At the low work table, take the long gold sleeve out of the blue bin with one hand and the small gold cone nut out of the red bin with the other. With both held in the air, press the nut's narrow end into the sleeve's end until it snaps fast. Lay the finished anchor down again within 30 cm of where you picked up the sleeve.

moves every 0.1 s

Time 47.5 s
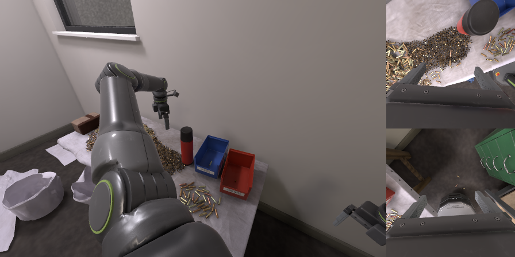C535 R621633291500600500545500410110e577605238 L460617426500600500544500410110e444537358

R499499499500500500460 L499497495500500500460
R499499499500499500460 L498500493500499501460
R500499499500497500460 L498505489499498502460
R500499500500493500460 L498512482497495504500
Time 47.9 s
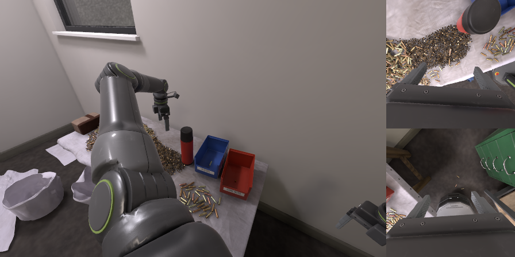C535 R621633291500600500548500412086e577605238 L460619424497600498547500412100e445537358

R500500500501489500460 L497520473496493507460
R500500501501486500460 L498527466496491510460e492509498
R500500501500483500460 L498531462497490511460e485519497
R500499501500483500472 L501532461500490511460e483522496
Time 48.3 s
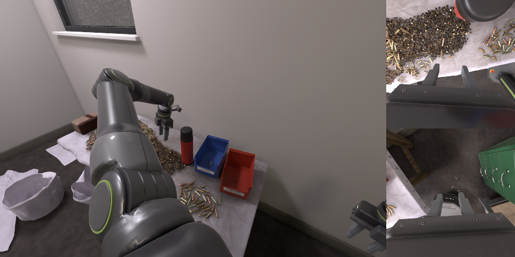C535 R621633292500600500566500425028e578604238 L459632411483598492559503419042e441541358

R500500501500483500500 L504533462503491510468
R500500501500483500500 L509532464507491508500
R500500501500483500500 L515531467510492505500
R500500501500483499500 L523528472512493501500
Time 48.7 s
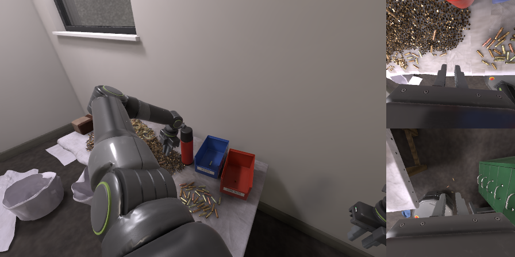C535 R621634293500600500584500445022e578603239 L465648396474596501567519428018e434552355

R500500501500482499500 L530525477514494497500
R500499501500482500500 L534520482515495493500
R500499501501483500500 L536516486515495491500
R500500501501484500500 L537511489514495490500
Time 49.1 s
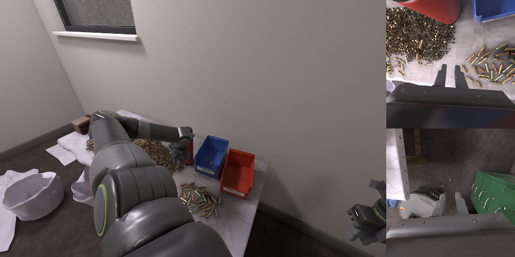C535 R621634294500600500595500469022e578602239 L481657389483596520575526439018e429571351

R499500501500483500500 L538508491513495488500
R500500501500483500500 L538505492512496487500
R500500501500483500500 L539503493511496487500
R500500501500483500500 L540500494511496487500
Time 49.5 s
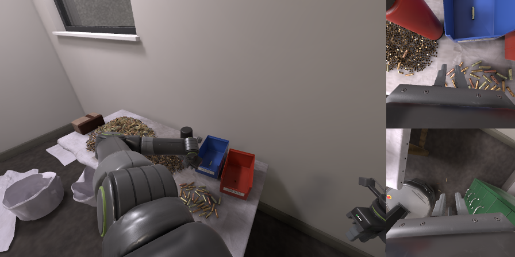C535 R622634295500600500600500496022e579601240 L498659386499593537583521449018e430588346

R499500502500483500500 L541499495510495487500
R499500501500483500500 L542498495510495487500
R500499501500483500500 L543496494510495487500
R500499501500483500500 L546496493510494487500
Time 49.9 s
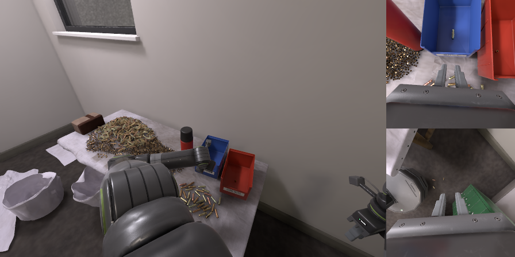C535 R622634296500600500598500522022e579600240 L518658384514585551590511458018e437608339

R500500501501483500500 L549496491509494487500
R500500501501484500500 L547496489507495490500
R500500500500485500500 L542497488505496493500
R499499500500488500500 L532499490504497495500
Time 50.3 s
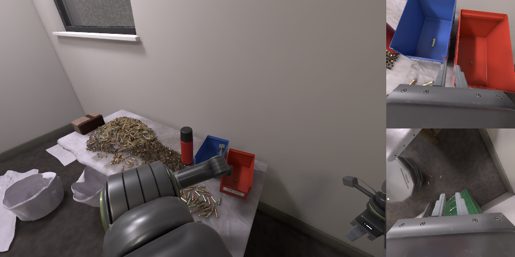C535 R622635297500600500589500545022e579599241 L537657380521578560594501466018e455628328

R499499499500492500500 L520500492
R499499499 L510499495
L503499498500500499500
L500499499
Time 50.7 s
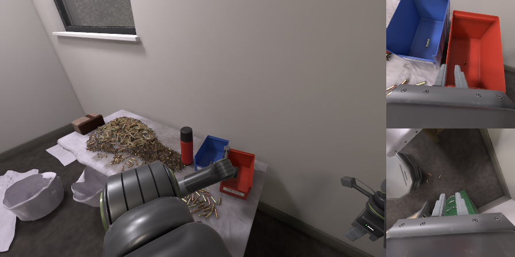C535 R622635297500600500587500549022e579599241 L541657378522577561594500467018e462633324

hold
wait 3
R499499497 L499498499
hold
R499499498
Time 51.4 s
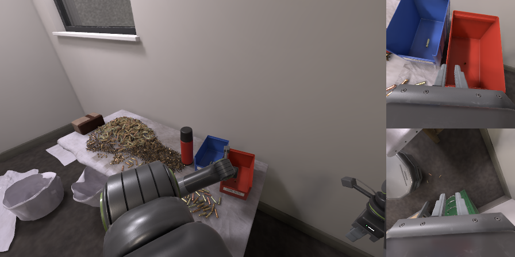C535 R622635297500600500587500549022e579600241 L541657378522577561594500466018e461632324

hold
hold
L499502502
L498505506500501500500
L499510511500503500500
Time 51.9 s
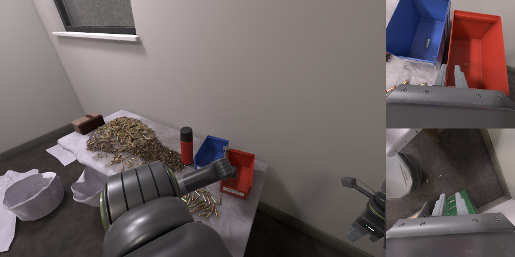C535 R621635297500600500587500549022e579600241 L541658380523576561594500465018e461632325

L499515514500504500500
L499523514
R500501501500499500500 L500531514
L500535512
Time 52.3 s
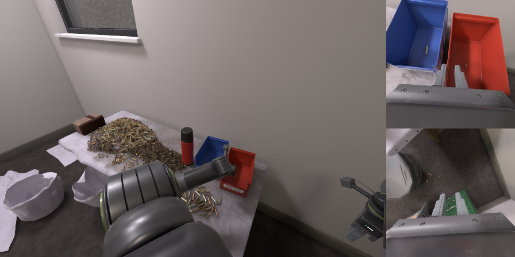C535 R622635299500600501587500550022e580600244 L544659388526573563592500462018e462631330

L498539509495499502482
R501502505 L500504504499500500500
hold
L501505503498500499510
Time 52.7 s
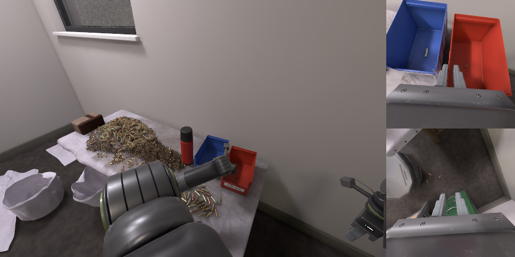C535 R622635297500600500587500550022e579599241 L543658386526573564592501462005e461630327

L498505497498500500506
hold
R500500498 L499504497
R500500499 L499503497
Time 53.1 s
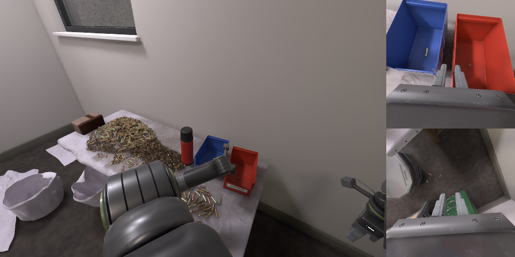C535 R622635297500600500587500550022e579600241 L543658387526573563592501461018e461630328

L499502498
L499501499
L499500499
L499499499499500500482
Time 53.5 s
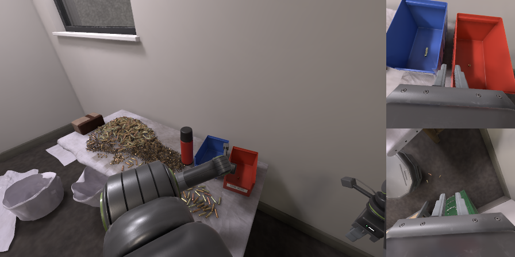C535 R621635297500600500587500550022e579600241 L543658386526574562592500461018e461630328

L500496498498500501500
L501493497497500501500
L504493496497501501500
L505496496498501501500
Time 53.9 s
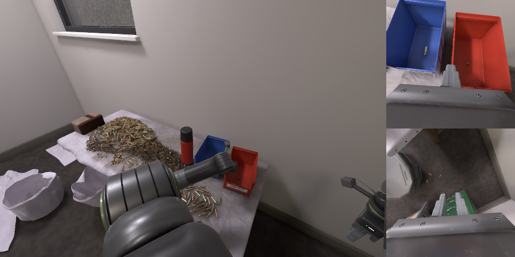C535 R621635297500600500587500550022e579600241 L544656385525577559592500461000e462628330

L503498497
hold
hold
L500499499500500499522
hold
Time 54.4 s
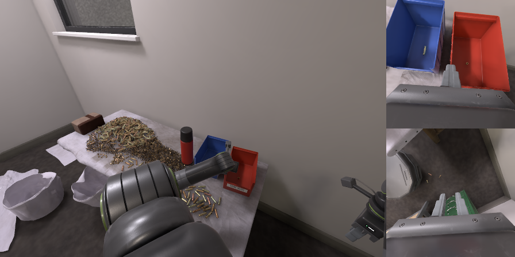C535 R621635297500600500587500550022e579600241 L545656385525577559592500461000e463629330

L499499499500500500500
hold
hold
hold
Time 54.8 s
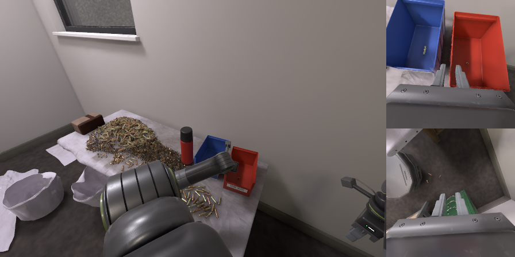C535 R621635297500600500587500550022e579600241 L544656385525577559592500461022e462629330

hold
hold
L501503501
L502508503
L503513505
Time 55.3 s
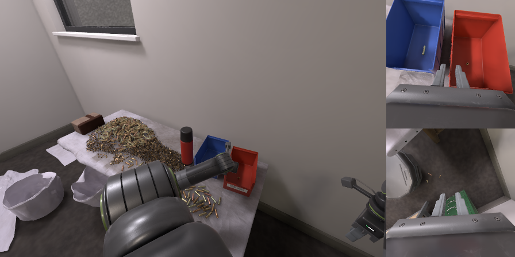C535 R621635297500600500587500550022e579600241 L545659386525577559592500461022e463629330

L504516506
L504517507
L504516507
L502512506
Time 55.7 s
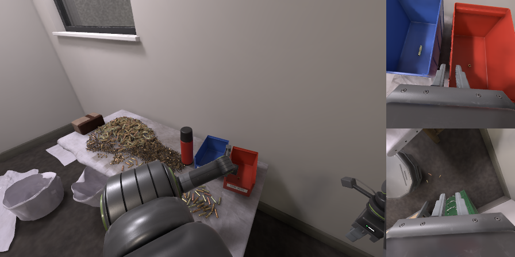C535 R621635297500600500587500550022e579600241 L547667390525577559592500461022e466631328

L501508504
L501504501
hold
hold
L499498499500500500478
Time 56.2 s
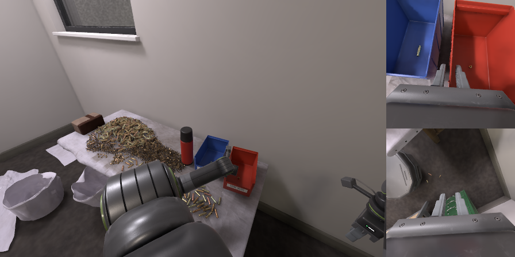C535 R621635297500600500587500550022e579600241 L547669391525577559592500461022e467631327

hold
hold
hold
hold
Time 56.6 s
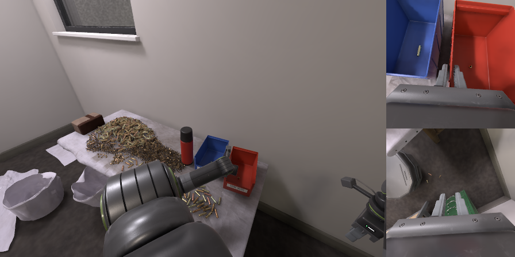C535 R621635297500600500587500550022e579600241 L547668391525577559592500461006e467631327

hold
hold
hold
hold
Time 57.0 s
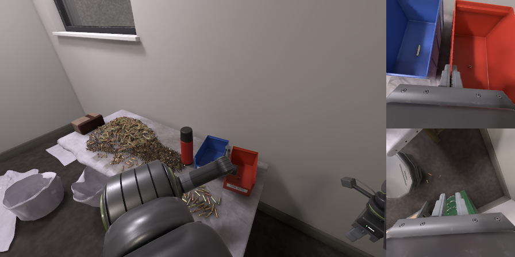C535 R621635297500600500587500550022e579600241 L547668390526577558592499461003e467631328

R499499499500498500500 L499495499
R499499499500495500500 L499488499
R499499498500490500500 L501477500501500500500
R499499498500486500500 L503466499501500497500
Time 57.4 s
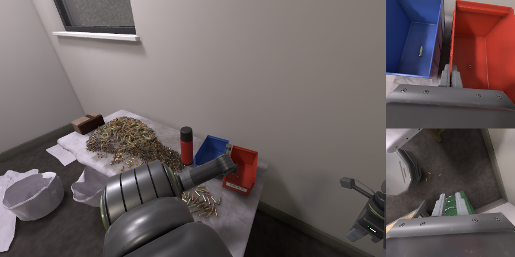C535 R621635297500600500582500557022e579600240 L547664390524578558592501461003e467630329

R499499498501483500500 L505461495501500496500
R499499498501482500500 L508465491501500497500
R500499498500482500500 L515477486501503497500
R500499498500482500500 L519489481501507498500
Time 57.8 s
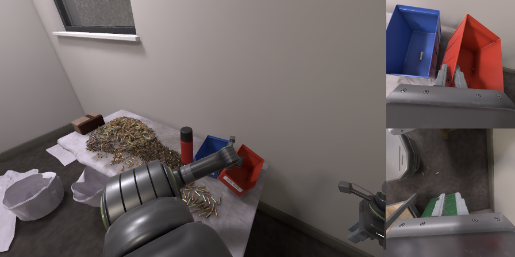C535 R621635297499600500564500576022e579600240 L551651387528576558591498459016e468628333

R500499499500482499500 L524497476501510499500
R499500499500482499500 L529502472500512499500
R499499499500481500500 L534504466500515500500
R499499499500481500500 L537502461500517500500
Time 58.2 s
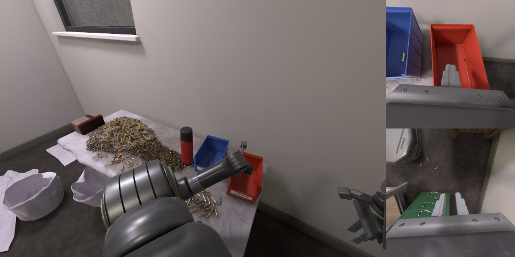C535 R621635297500600500540500592022e579600241 L564651375538576553582498443000e477634325

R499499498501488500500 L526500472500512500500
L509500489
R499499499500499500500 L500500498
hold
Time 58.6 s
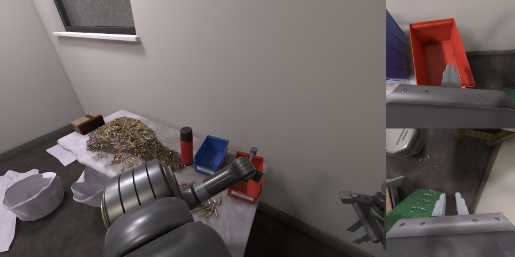C535 R621635297500600500530500596022e578600241 L570652368544576548576498435000e482637320

hold
hold
L501500502499498500520
L502502505498496499500
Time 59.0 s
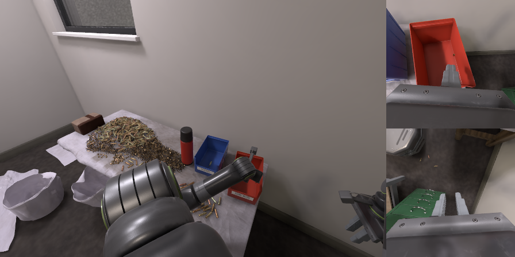C535 R621635297500600500529500596022e578600241 L571652369543576548577497436000e482636320

L502503507495492499500
L501503507493488499500
L501502506492486498500
L500502504491485498500
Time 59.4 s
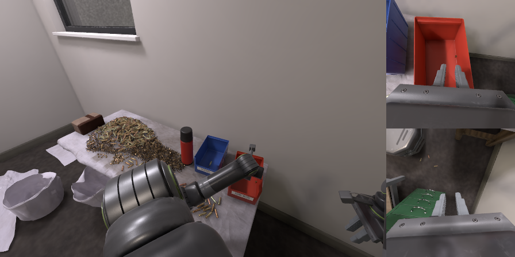C535 R621635297500600500530500596022e578600241 L571654372537580547586490450020e486635323

L501502504491485498500
L501503505491484498500
L500502505491484498500
L500502505491485498500
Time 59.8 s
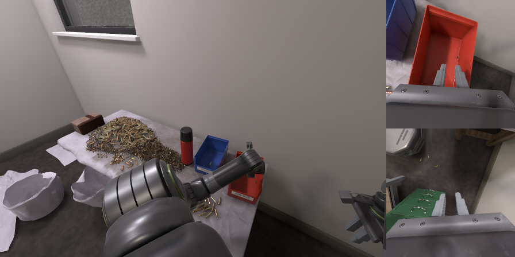C535 R621635297500600500530500596022e578600241 L572655374529586543595481474020e491633326

L501502505491485498500
L501502504491484498500
L501502503491484498500
L501502504491485498500
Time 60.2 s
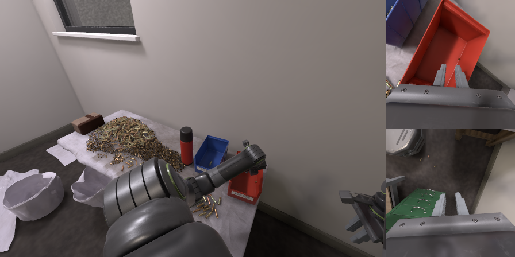C535 R621635297500600500530500596022e578600241 L572657377522590537597477501020e496629330

L501502504491485498500
L501502504491485498500
L501502504490484498500
L502502504490484498500
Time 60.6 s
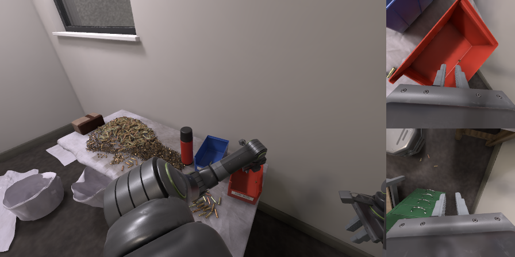C535 R621635297500600500530500596022e578600241 L573658379517595527593476527020e500626334

L501502504491485498500
L501502504491485498500
L502502503491485498500
L502501503491485498500
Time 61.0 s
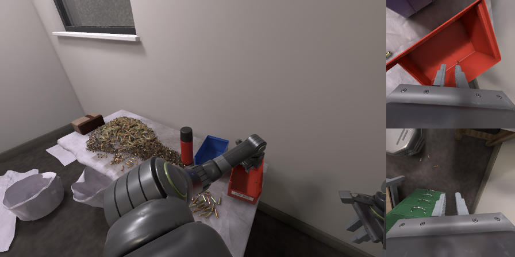C535 R621635297500600500530500596022e578600241 L574660381514598517583479551020e503622338

L502501503491484498500
L502501504491484498500
L502502504491485498500
L502501504491485498500
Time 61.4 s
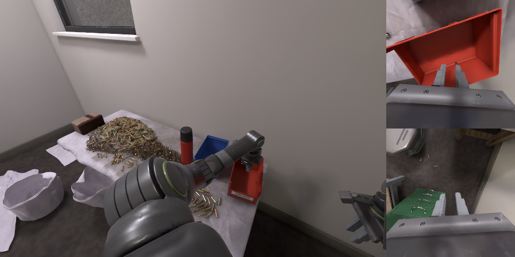C535 R621635297500600500530500596022e578600241 L575661383514599506567486572020e506617341

L502501503491485498500
L503501503492485498500
L503502504492485498500
L503501505492487498500
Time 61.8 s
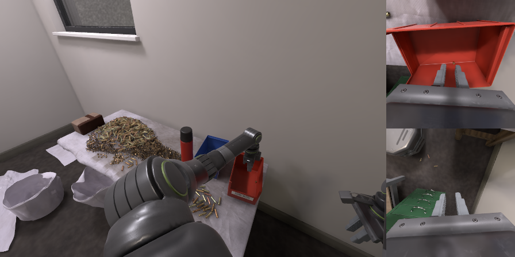C535 R621635297500600500530500596022e578600241 L577663385516599496548495587020e508614344

L502501506495491499500
L502501505497494499500
L501500502
hold
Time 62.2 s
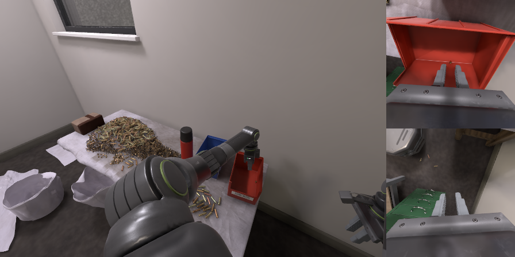C535 R621635297500600500530500596022e578600240 L578664388518598492539500592020e510611345

L499499499
hold
hold
R499504499e502502501 L500503498e504503500
R499512499e502510501 L500511498e504511500
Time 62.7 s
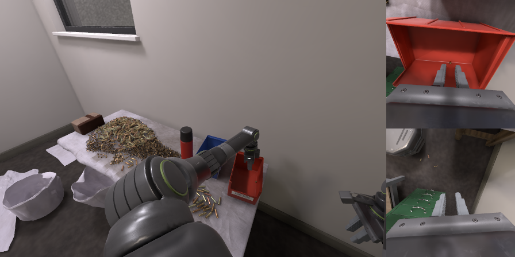C535 R621635297500600500530500596022e578600241 L578664388519598492539500592020e510611346

R499520498e502517500 L499520499e504518499
R500524498e502519500 L499524499e504519499
R500523499e502518500 L500522499e505519499
R499521499e502518501 L500520499e504519499
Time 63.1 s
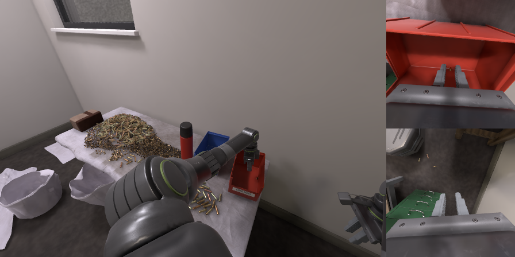C535 R621637297500600500530500596022e578600240 L578665388518598492539500592020e511611345

R499519498e502518501 L499518499e504519500
R499514498e503516501 L499514499e502518501
R499506499e503509501 Le502511501
hold
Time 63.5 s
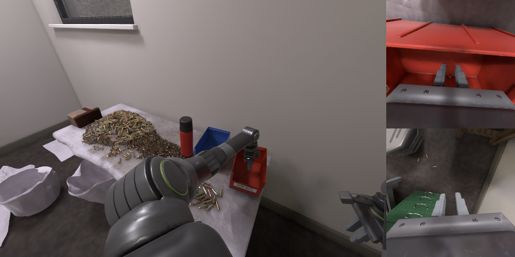C535 R621635297500600500530500596022e578600240 L578664388518598492539500592020e510611345

hold
hold
hold
L505504496
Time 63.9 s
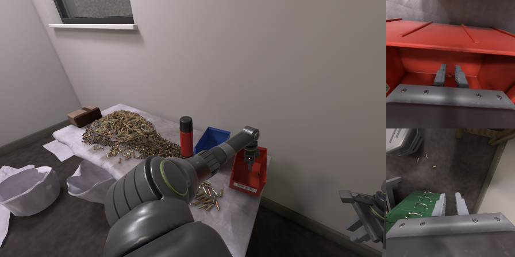C535 R621635297500600500530500596022e578600241 L578663388518598492539500592020e510611346

L511507494
L516510493
L519513491
L516510492
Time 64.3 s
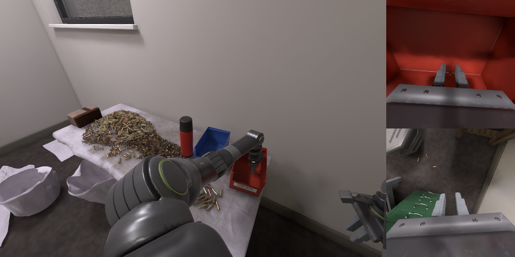C535 R621635297500600500530500596022e578600241 L584668385518598492539500592020e518610343

L511506494
R499499498 L507503496
L505502496
hold
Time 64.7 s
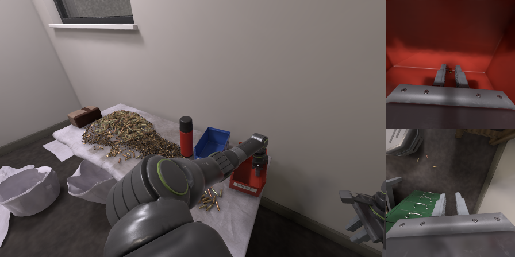C535 R621635297500600500530500596022e578600241 L589671384518598492539500592020e522608341

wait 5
L499498498
hold
hold
L499498499
L499498499500500500480
hold
hold
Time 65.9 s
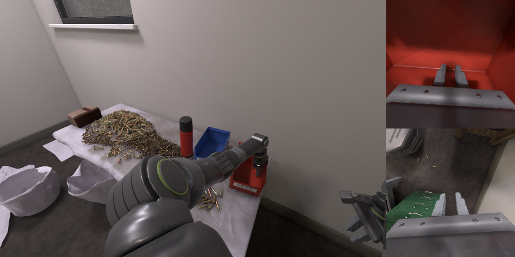C535 R621635297500600500530500596022e578600241 L589671384518598492539500592020e522608341

R499499499
hold
hold
hold
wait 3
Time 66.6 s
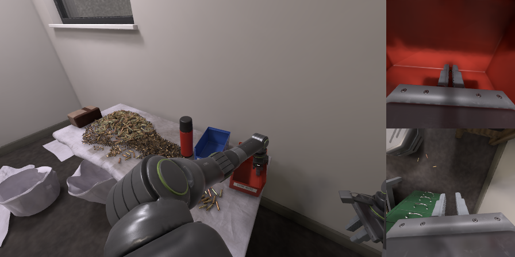C535 R621635297500600500530500596022e578600241 L589671384518598492539500592008e522608341

L495496498
L489495497
L481496495501500501500
L476498494
